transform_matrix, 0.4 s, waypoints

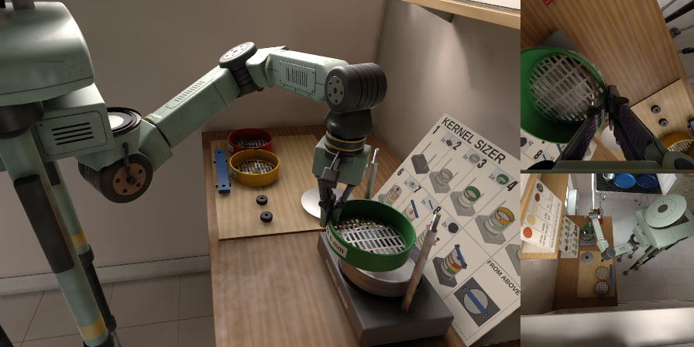R 550 -289 175, -2 2 -100, -57 82 3, 3. Base. Camera 176 -667 593, 42 73 -54, 87 -50 1
matrix: -0.820 -0.573 -0.016 0.550 -0.573 0.819 0.019 -0.289 0.002 0.025 -1.000 0.175; gripper: 0.003
base: 0.000 0.000 0.000

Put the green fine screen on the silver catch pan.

matrix: -0.818 -0.575 -0.008 0.585 -0.575 0.818 0.022 -0.301 -0.006 0.023 -1.000 0.165; gripper: 0.000
